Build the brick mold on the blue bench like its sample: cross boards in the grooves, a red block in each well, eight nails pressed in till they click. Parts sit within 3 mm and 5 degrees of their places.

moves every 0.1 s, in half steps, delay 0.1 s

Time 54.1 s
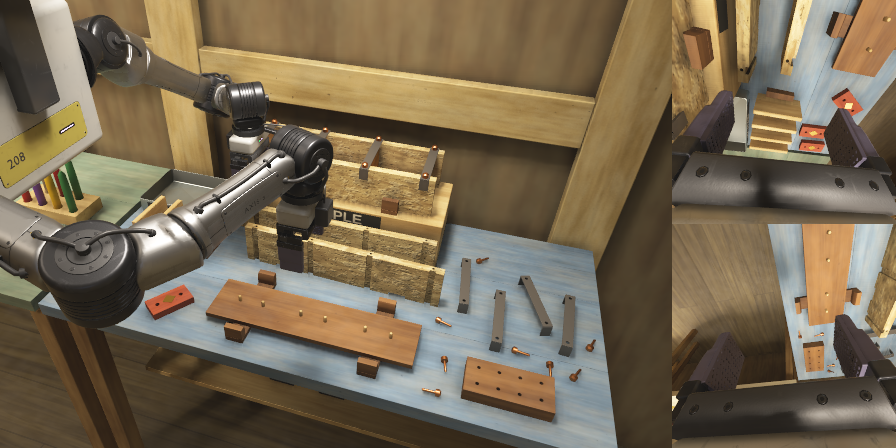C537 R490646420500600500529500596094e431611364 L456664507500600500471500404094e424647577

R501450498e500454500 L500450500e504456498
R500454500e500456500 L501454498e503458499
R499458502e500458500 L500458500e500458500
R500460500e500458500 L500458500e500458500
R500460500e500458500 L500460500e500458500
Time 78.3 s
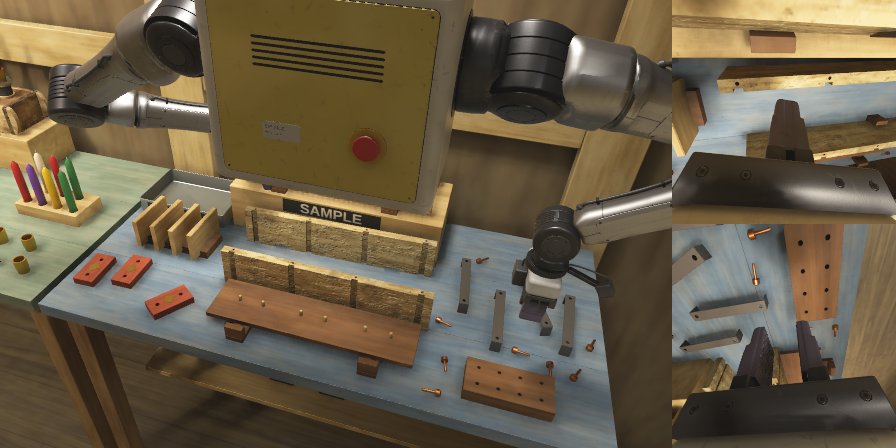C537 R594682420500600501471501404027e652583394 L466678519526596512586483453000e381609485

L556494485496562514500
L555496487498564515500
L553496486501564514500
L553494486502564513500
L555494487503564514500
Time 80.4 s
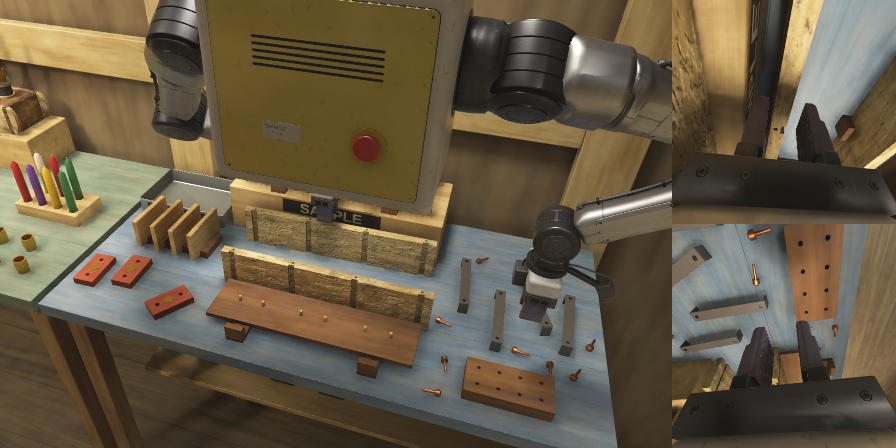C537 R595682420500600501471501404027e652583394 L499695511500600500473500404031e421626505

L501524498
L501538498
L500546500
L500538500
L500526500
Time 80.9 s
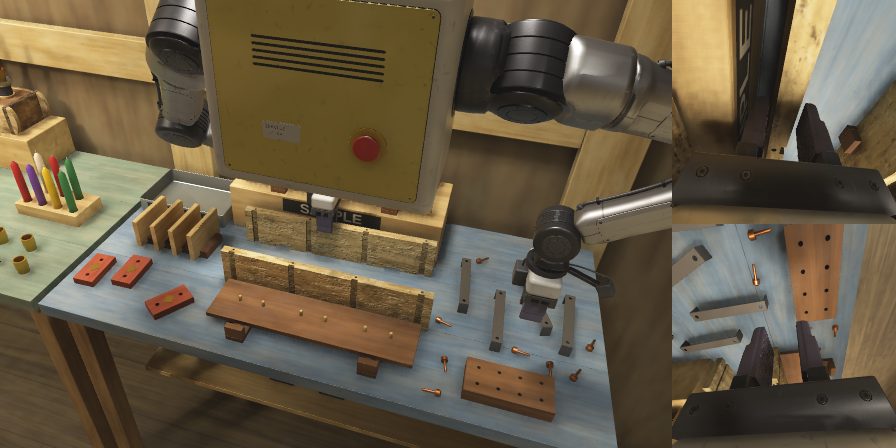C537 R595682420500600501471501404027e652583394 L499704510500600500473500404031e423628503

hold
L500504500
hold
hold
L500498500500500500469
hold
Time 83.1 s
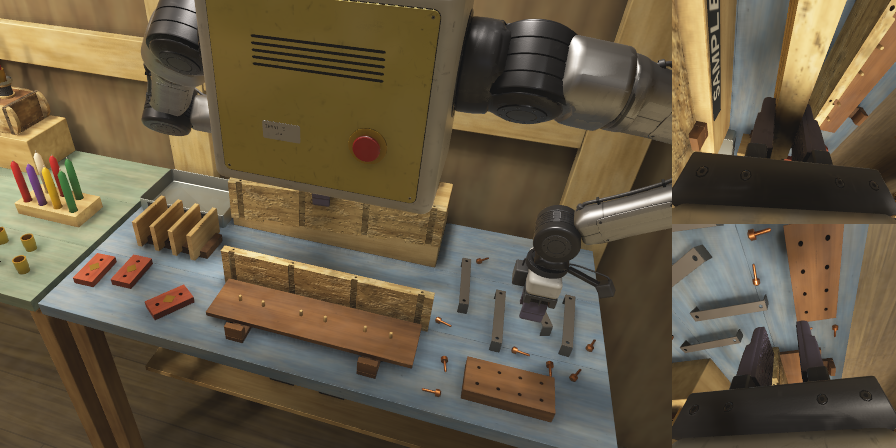C537 R595681420500600501471501404027e652583394 L496671490499600501483501401020e416623505

L484498385498486499500e502544454
L485498386499486497500e504546451
L485498386498486499500e507548443
L484498385498486499500e508548437
L484498385498486499500e509546431
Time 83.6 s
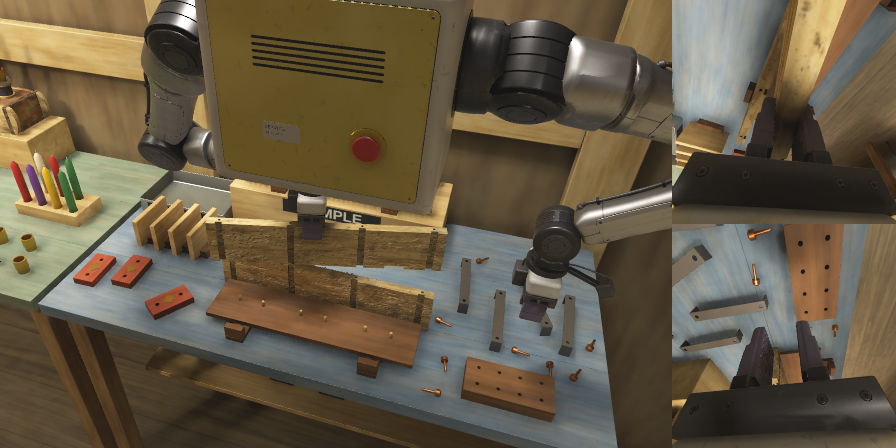C537 R595681420500600501471501404027e652583394 L492671459499600500498500400020e417635492

L483498389500482500500e509546424
L485498395500476500500e505542419
L490496421498460499500e494532421
L493496454498446499500e484520430
L497498482498436499500e479512438
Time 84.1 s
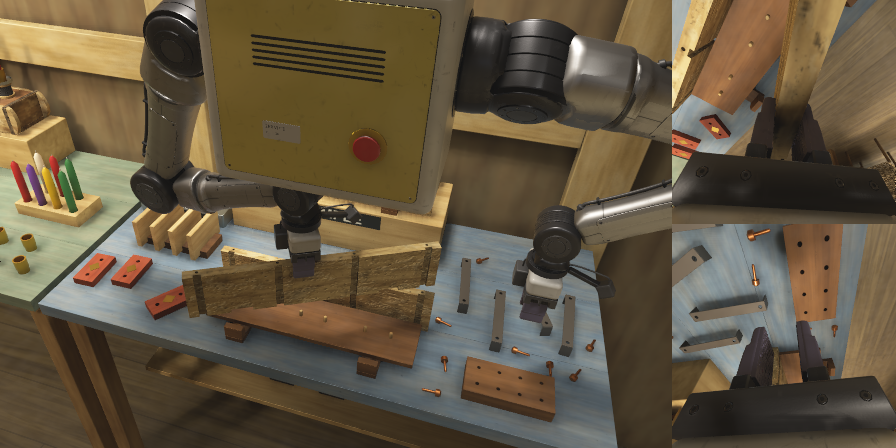C537 R595682419500600501471501404027e652583394 L488671433500600500527500404020e418646471

L500498496500436500500e479506445
L500498500501436498500
L500498500501436498500
L500498500500434500500e485504448
L500496500500434500500
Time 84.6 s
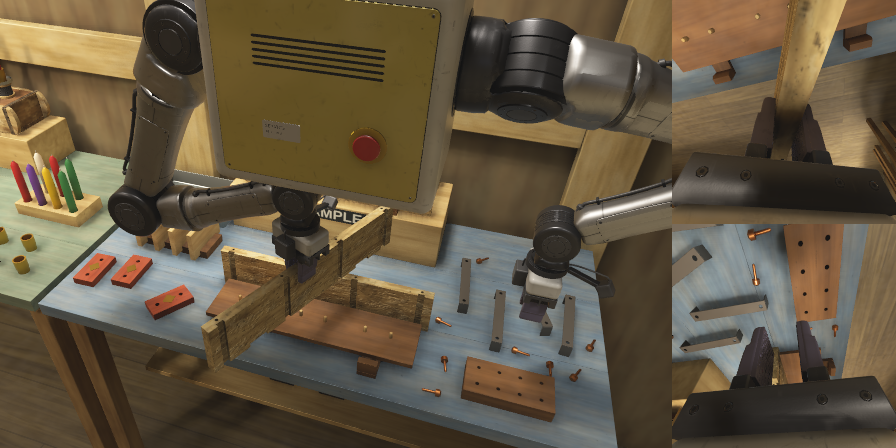C537 R594682419500600501471501404027e652583394 L488672432500600500579500438020e413648454

L502496501501434498500
L500496500501434498500e491498445
L500498500501434498500
L500498500500434500500
L500496500500434500500e497496444
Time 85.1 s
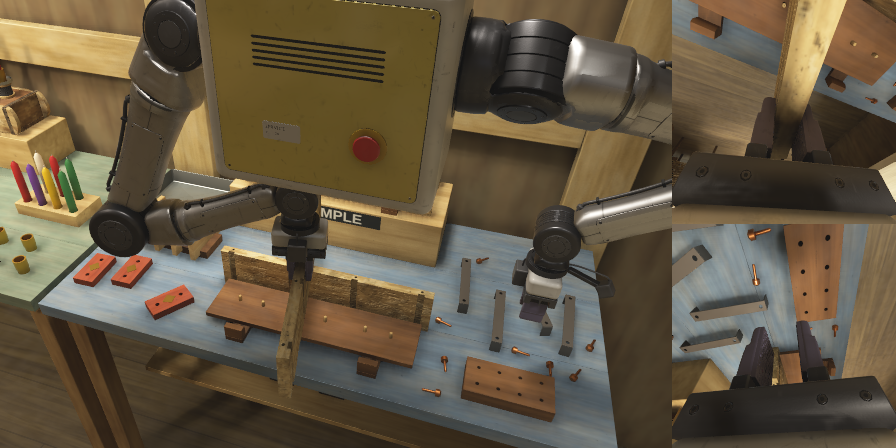C537 R595682420500600501471501404027e652584394 L488672432501600500600499499020e409648439

L500496500502436501500
L500496500502436501500
L501500498502434501500e503488441
L503506499502434501500
L507518500501436498500e509488442
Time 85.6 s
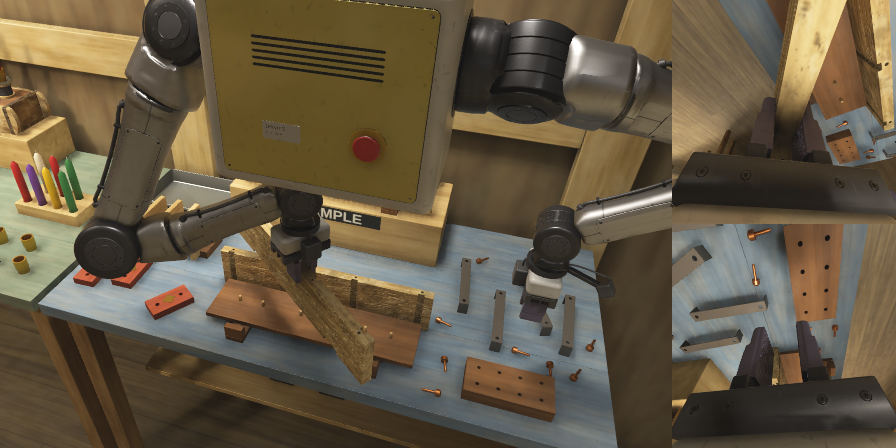C537 R595681419500600501471501404027e652583394 L488672432500600500580500560020e409646422

L516548496500436500500e514492446
L525574494502440501500e524494449
L526580495502452501500e529498459
L522572495502464501500e526500473
L514552497502478501500e520502486
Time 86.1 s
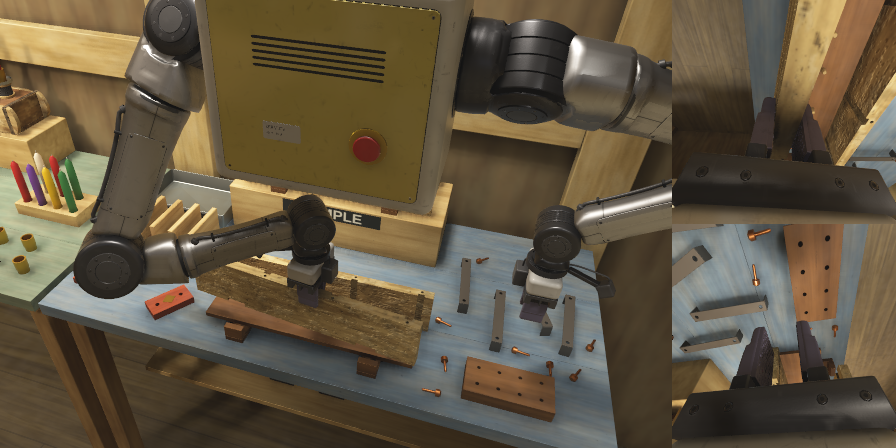C537 R595682419500600501471501404027e652584394 L493689431501600500537500593020e414644408

L505530499500492500500e510502495
L500512500e504502500
Le503500502
hold
L500496500501498503500
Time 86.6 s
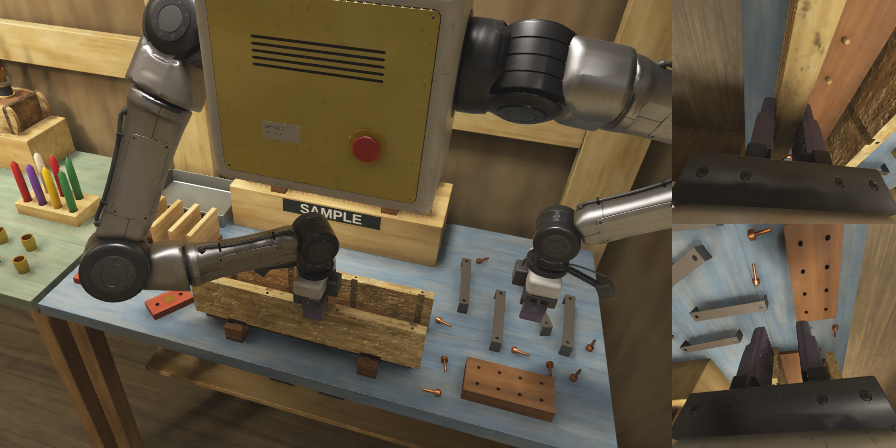C537 R595682420500600501471501404027e652583394 L495695430501600500531500595020e416644406

hold
hold
L499504502
L497512501
L497516501502498501500
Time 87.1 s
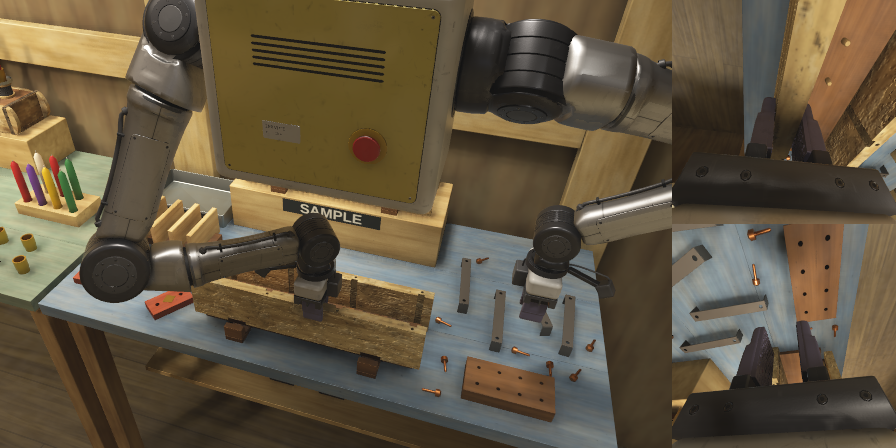C537 R595682420500600501471501404027e652583394 L495696430500600500530500595020e417644406

L498518499
L498518499
L500518500
L500518500e501504510
L500518500
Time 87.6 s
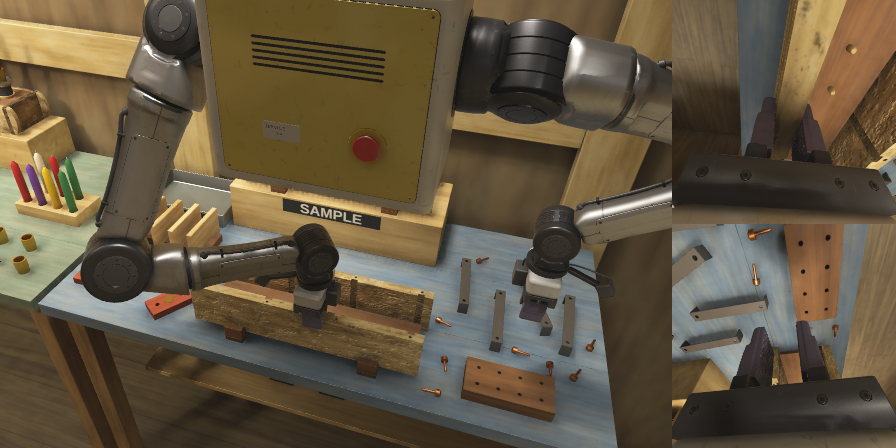C537 R595682420500600501471501404027e652583394 L494702430500600501529499596020e417644406

L498516499
L498512499
hold
L500500500
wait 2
L500504500500500500510
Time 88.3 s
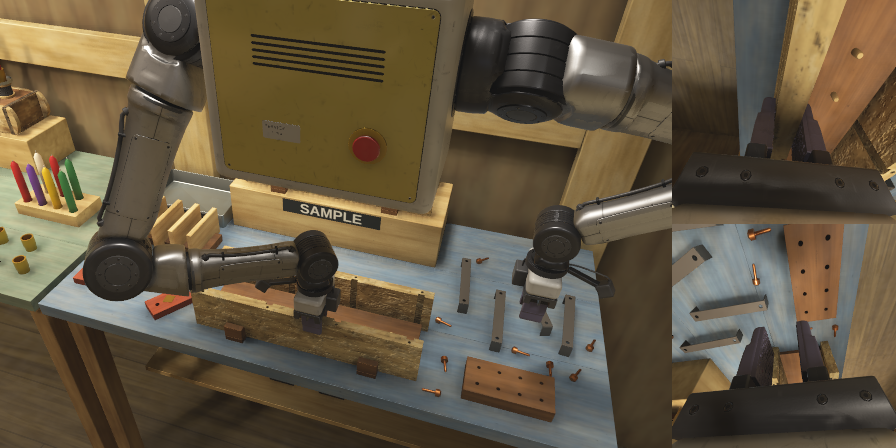C537 R594682420500600501471501404027e652583394 L494705430500600501530499596020e417645408

L500504500500500500509
hold
hold
hold
hold
L500496500
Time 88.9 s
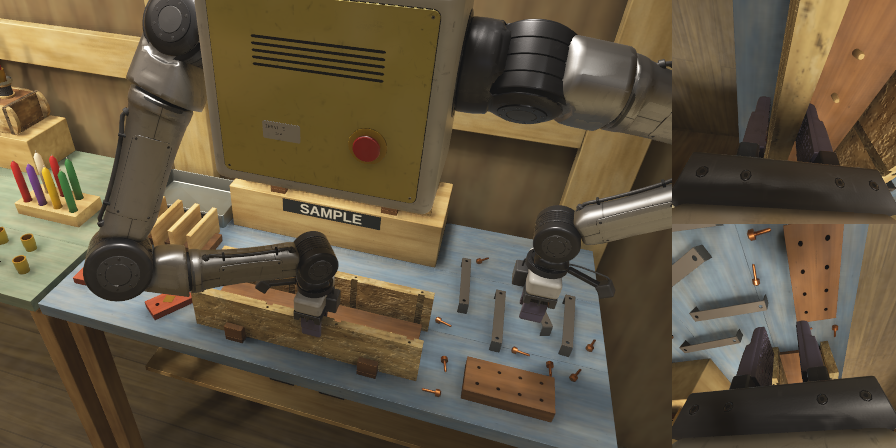C537 R595682420500600501471501404027e652584394 L494706430500600501530499596029e417645408

L500482500
L497464501
L488448509498504499500
L472442523498512499497e466494521
L446462547499522495500e435490552
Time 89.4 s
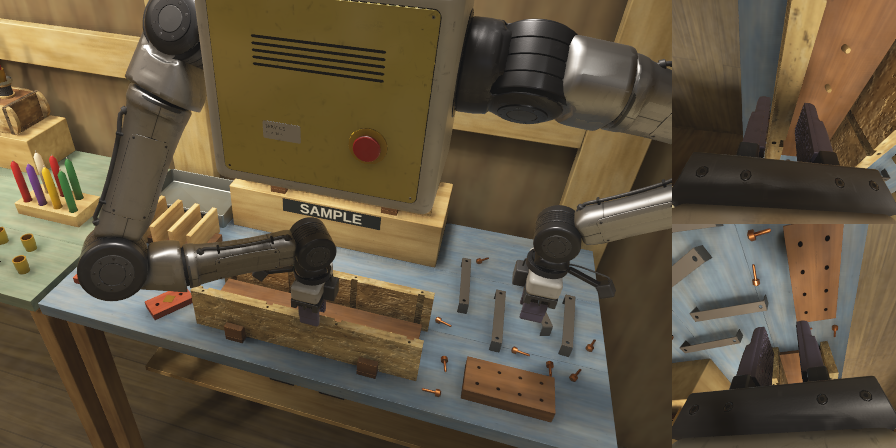C537 R595682419500600501471501404027e652583394 L493697432501600500532500595029e415644407

L424486566496532491500e410480579
L411498577494536491500e401468594
L410502579495538492500e403454598
L411502577495538492500e406442600
L408502575494538491500
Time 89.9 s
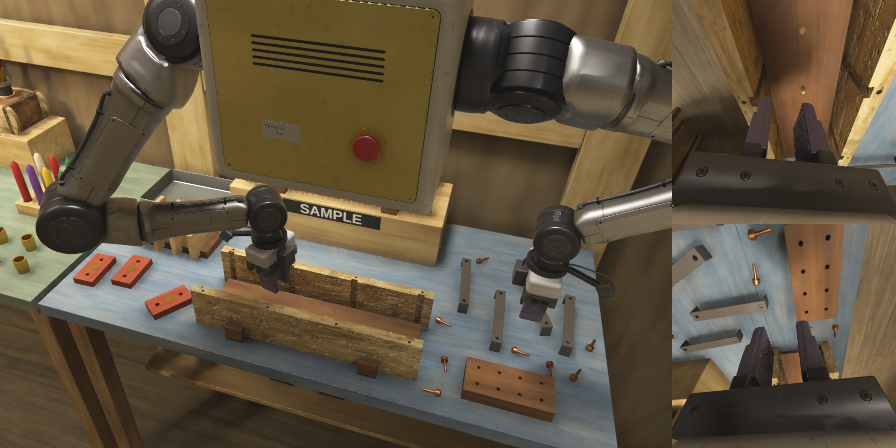C537 R595681420500600501471501404027e652583394 L471694450507600495559500581026e393637427

L406502577493538493500
L409504576493538493500
L412502575493538493500
L408502575491538495500
L408502575490538497500
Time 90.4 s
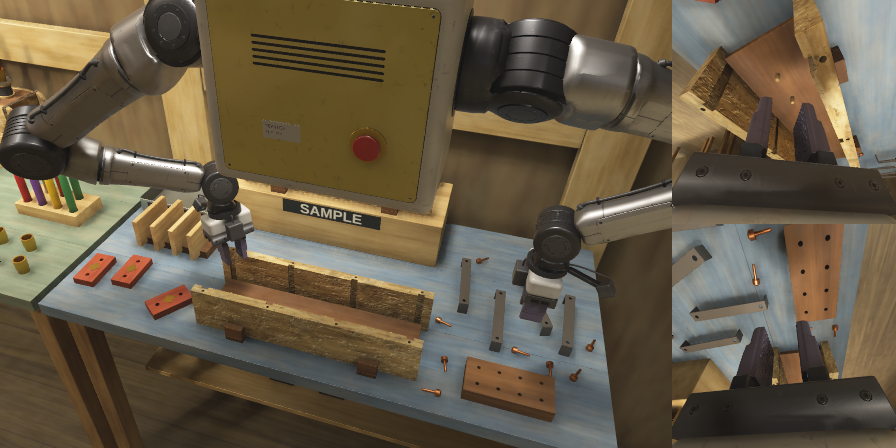C537 R595682419500600501471501404027e652583394 L446694470510598485584499554026e373616452

L409502573489538495500
L409502573489538495500
L408502575490538497500
L408502575490538497500
L408502575489538498500
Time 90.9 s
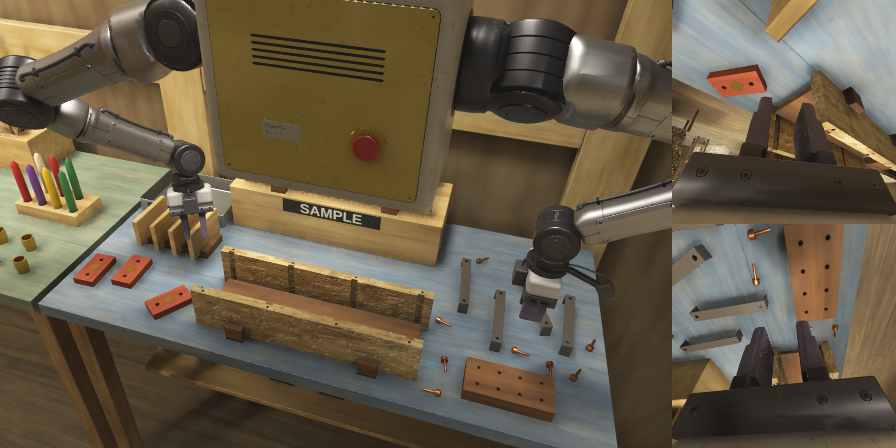C537 R594682420500600501471501404027e652583394 L421695491506596472598500522026e367600466

L408502575490540501500
L408502575490540501500
L408502575490540501500
L408502575490538501500
L417504567492534502500
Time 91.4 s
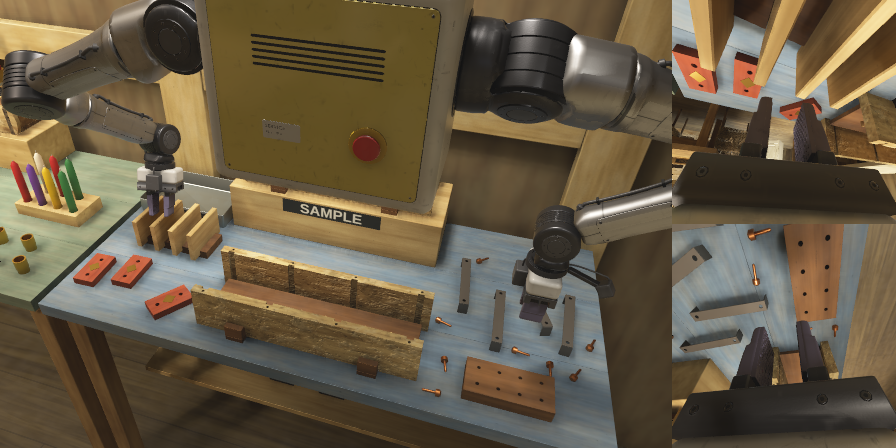C537 R595682420500600501471501404027e652583394 L396695511495593463599500486026e369599472

L432508554493530503500
L456516534495520504500
L478520517498512503500
L492514505499506502500
hold
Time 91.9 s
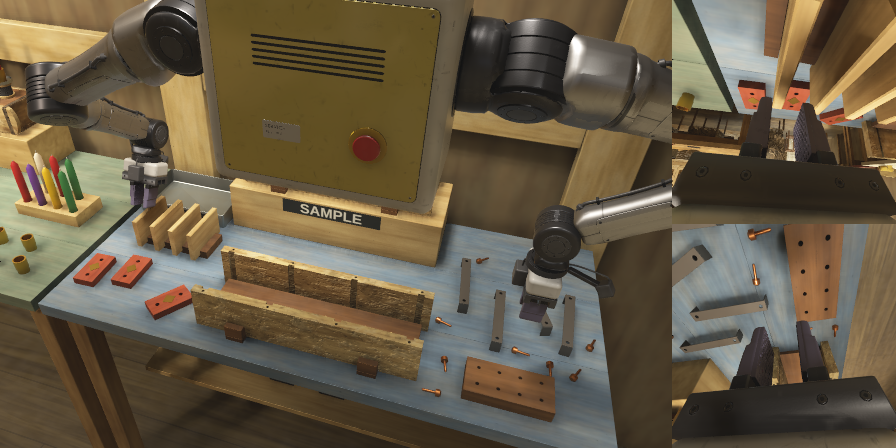C537 R595682419500600501471501404027e652583394 L382698522487591460595500468026e374605478

hold
hold
L499514502
L495528504
L498540503
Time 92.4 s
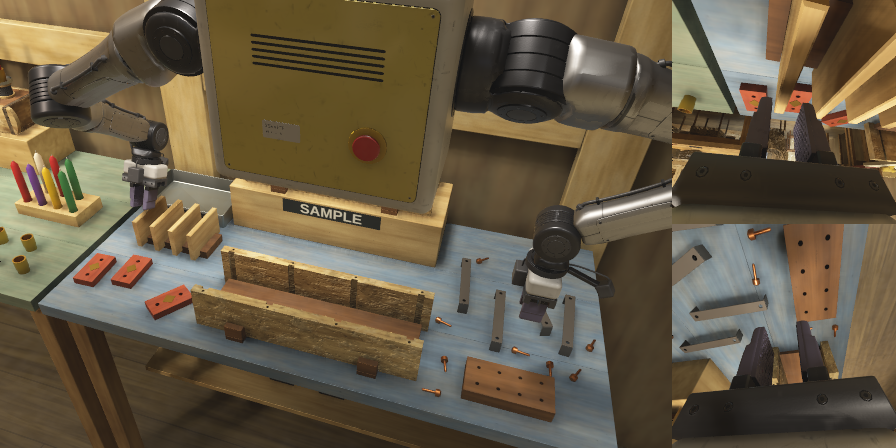C537 R594682420500600501471501404027e652583394 L382700522486591460594500467026e375607478

L499546502
L500540500
L500526500502500501474
L500512500
hold
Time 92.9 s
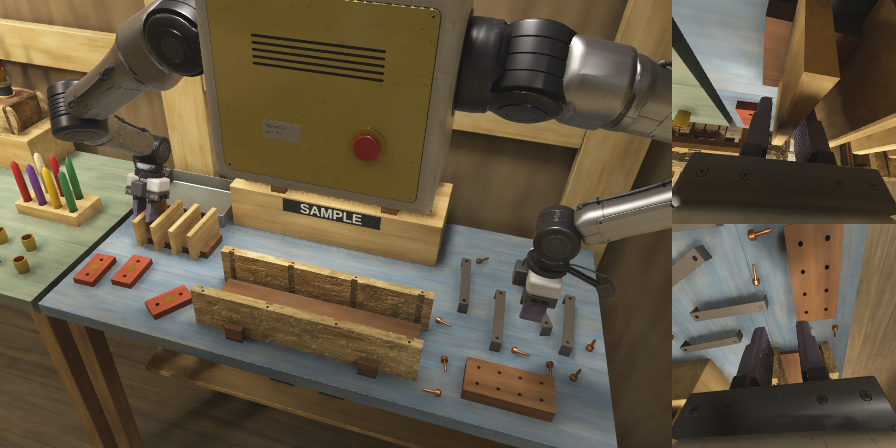C537 R595682420500600501471501404027e652583394 L382710523486591460595500467026e381614480

hold
hold
hold
hold
hold
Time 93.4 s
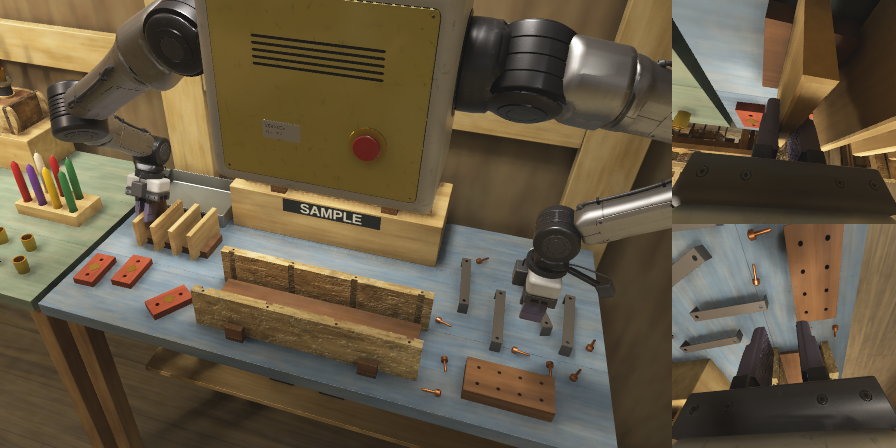C537 R595682420500600501471501404027e652583394 L382710523486591460595500467012e381614479

L500498500
L500482500
L500462500
L501432498
L509406489
L525402471
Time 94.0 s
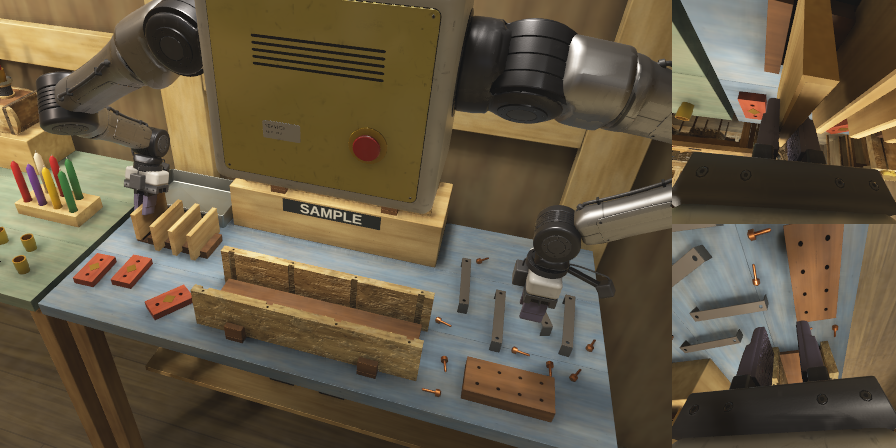C537 R595682419500600501471501404027e652583394 L382702522486591461595501467012e376608478

L545412450
L563440431
L572464420498498499500
L579484412
L582494412498498499500
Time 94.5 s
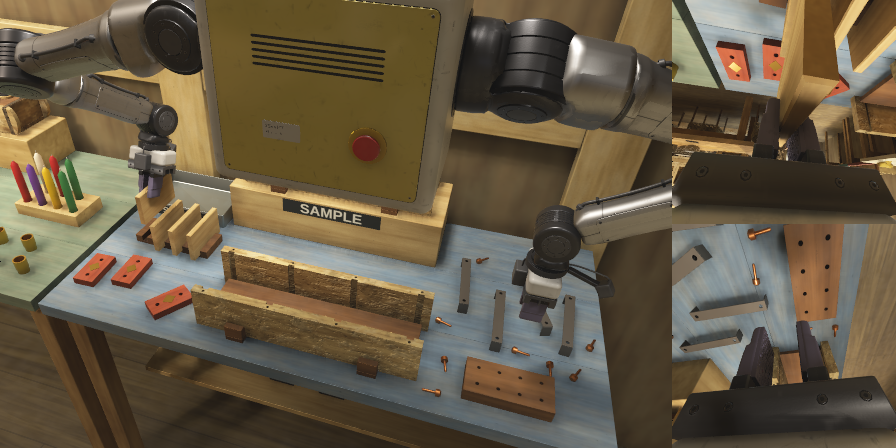C537 R594682420500600501471501404027e652583394 L395682508486591461595501467012e365589474

L582498412498498499500
L580498411
L579498412499498497500
L579498412
L579498412500498500500
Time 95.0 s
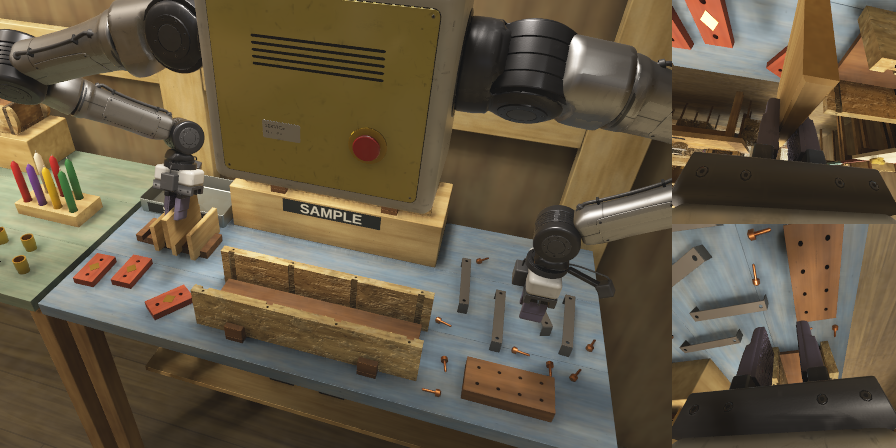C537 R595682420500600501471501404027e652583394 L417681484487591460595500469012e365591470

L578498414500498500500
L570502423
L557506437498498499500
L539510458e518540490
L522512476
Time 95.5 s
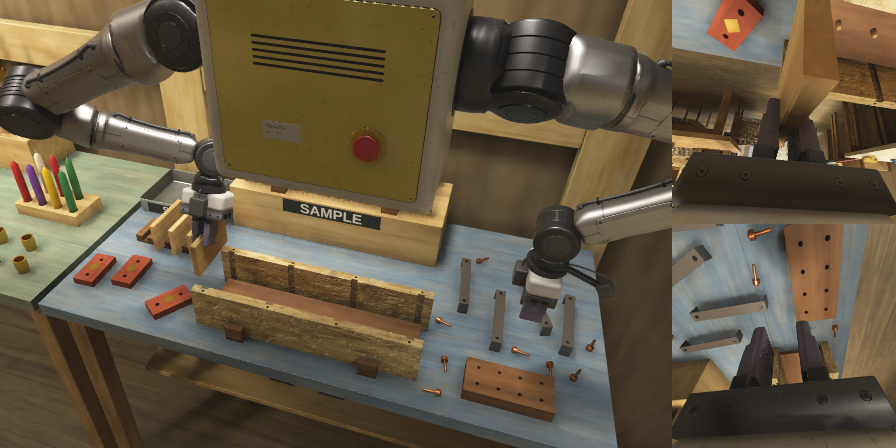C537 R595682419500600501471501404027e652583394 L436681463488591460595500470012e369605465

L510508492
hold
hold
hold
hold
L500506500
